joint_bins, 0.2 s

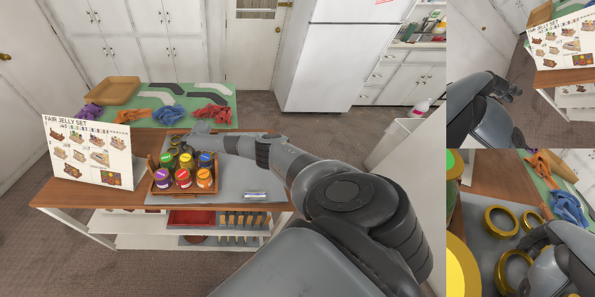R joints 49 38 -62 56 53 -34 24, 730 -253 29, -1 -1 -100, 98 19 -1, 66, tips 17 5 124, 27 87 125, 6 87 125, -13 40 67. L joints -3 65 43 133 77 -103 25, 416 421 444, 0 0 -100, -100 0 0, 96, tips 17 13 122, 29 -106 123, 6 -107 125, -18 -107 121. Torso joints 737. Base. Head -35 46. Camera 116 -46 693, 57 -40 -72, -57 -82 0

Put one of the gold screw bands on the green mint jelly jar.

128 128 128 128 128 128 128 128 129 141 127 127 123 128 128 123 127 128 128 125 128 128 128 128 128 128 128 255 128 128 128 128 128 128 128 128 128 128 128 128 128 128 128 128 128 128
